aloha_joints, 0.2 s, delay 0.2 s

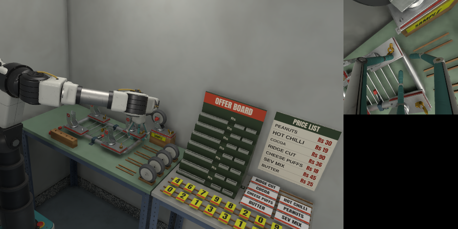R joints 84 58 -107 80 -88 50 -8, 617 -316 55, 25 15 -96, -83 -48 -29, 56, tips 0 -31 199, 31 18 199, -31 18 199. Torso joints 421. Base. Camera -636 -1120 981, 81 39 -45, 49 -86 13
[1.462, 1.008, -1.867, 1.401, -1.532, 0.875, -0.140, 0.32, 0.000, -0.031, 0.199, 0.031, 0.018, 0.199, -0.031, 0.018, 0.199, 0.421, 0.000, 0.000, 0.000]

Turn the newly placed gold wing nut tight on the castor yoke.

[1.441, 0.935, -1.840, 1.251, -1.460, 0.893, -0.244, 0.34, 0.000, -0.037, 0.199, 0.031, 0.018, 0.199, -0.030, 0.018, 0.199, 0.421, 0.000, 0.000, 0.000]
